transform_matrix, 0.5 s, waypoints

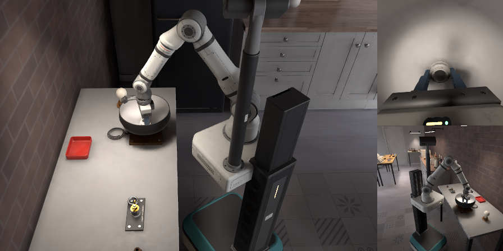R 399 311 84, 0 0 -100, 96 -29 0, 49. Base. Camera -765 840 1191, 62 -42 -67, -54 -84 2
matrix: 0.286 0.958 0.001 0.399 0.958 -0.286 -0.001 0.311 0.000 0.002 -1.000 0.084; gripper: 0.049
base: 0.000 0.000 0.000

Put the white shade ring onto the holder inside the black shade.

matrix: 0.222 0.975 0.007 0.399 0.975 -0.222 0.003 0.311 0.004 0.007 -1.000 0.084; gripper: 0.060
